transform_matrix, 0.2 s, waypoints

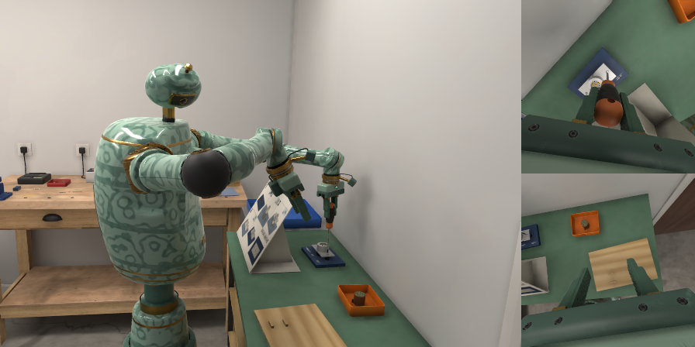R 438 -200 353, 46 12 -88, 25 -97 0, 59. L 589 265 206, 4 -2 -100, -71 -71 -1, 32. Base. Camera 343 -1260 686, -2 98 -21, 100 2 4
right matrix: 0.850 0.250 0.463 0.438 0.221 -0.968 0.117 -0.200 0.477 0.003 -0.879 0.353; gripper: 0.059
left matrix: 0.708 -0.705 0.043 0.589 -0.705 -0.709 -0.024 0.265 0.047 -0.013 -0.999 0.206; gripper: 0.032
base: 0.000 0.000 0.000

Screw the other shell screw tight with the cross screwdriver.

left matrix: 0.953 -0.298 0.048 0.589 -0.299 -0.954 -0.002 0.265 0.047 -0.013 -0.999 0.207; gripper: 0.000
